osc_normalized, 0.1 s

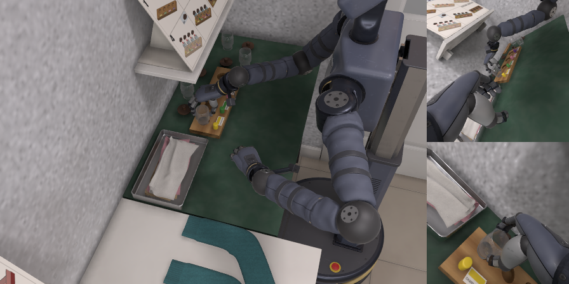R 550 33 73, 16 5 -99, 95 26 17, 45, tips 15 16 124, 23 76 125, 6 75 125, -10 42 56, -22 42 51. L 299 270 157, 21 -27 -94, -57 74 -35, 40, tips 15 -19 124, 21 -74 125, 4 -74 126, -13 -75 122, -28 -77 110. Base. Camera 67 1087 1372, 24 -57 -79, -94 -33 -5

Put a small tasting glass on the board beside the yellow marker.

[0.000, 0.000, 0.000, 0.000, 0.000, 0.000, 0.36, 0.000, 0.000, 0.000, 0.000, 0.000, 0.000, 0.000, 0.000, 0.000, 0.000, 0.000, 0.000, 0.000, 0.000, 0.000, 0.000, 0.000, 0.000, 0.000, 0.000, 0.000, 0.17, 0.000, 0.000, 0.000, 0.000, 0.000, 0.000, 0.000, 0.000, 0.000, 0.000, 0.000, 0.000, 0.000, 0.000, 0.000, 0.000, 0.000, 0.000]
